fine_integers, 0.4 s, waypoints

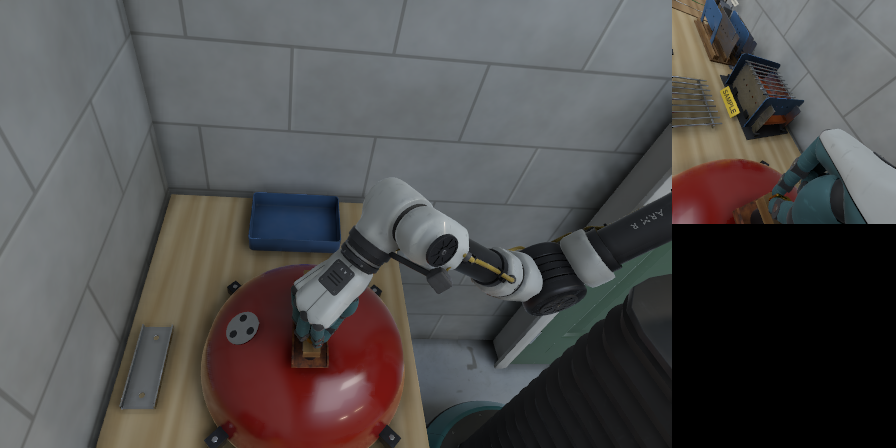R 585 -198 222, 11 6 -99, 88 46 12, 0, tips 14 37 124, 17 51 125, 6 44 70, -10 40 63, -21 40 56. Base. Camera 698 82 808, -24 -62 -74, -96 24 11
58549,-19781,22161,15864,26336,1653,0,1448,3724,12421,1663,5100,12539,644,4383,7026,-968,4001,6254,-2131,3962,5619,0,0,0

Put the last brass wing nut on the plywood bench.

57716,-20194,24111,15999,26068,1597,0,1617,5007,12031,1843,3945,12090,645,4386,6534,-963,4003,5832,-2054,4059,5341,-16,-4,-2
